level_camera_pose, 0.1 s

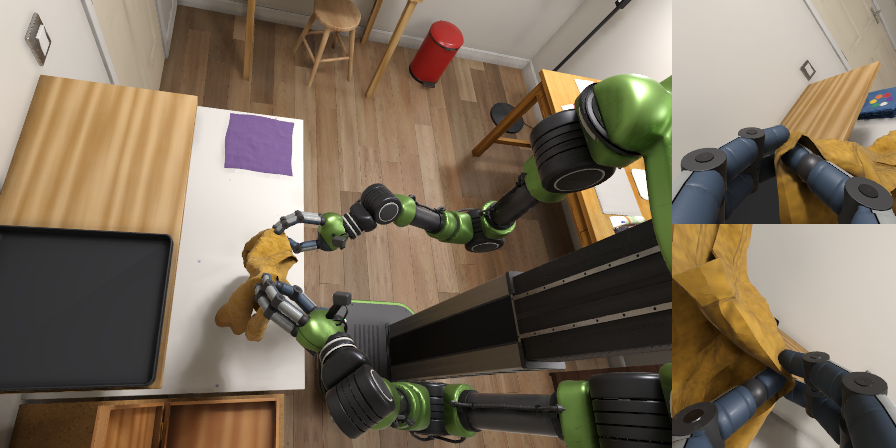R 82 801 333, -100 -1 -9, -6 -69 72, 0, tips 0 -7 145, 12 4 147, -12 4 147. L 52 655 173, -76 14 64, 53 69 49, 0, tips 0 5 146, 12 -5 147, -12 -6 147. Base. Camera 2041, 23 89 40, 97 -25 0
R520700333400499491494431572000t500500500i500500500m500500500 L513664293424514564553569549000t500500500i500500500m500500500 B500500500

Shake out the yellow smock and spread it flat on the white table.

R520698333401501486490421560000t500530480i500476486m500474485 L513667289420514558545579542000t500467478i500524486m500526486
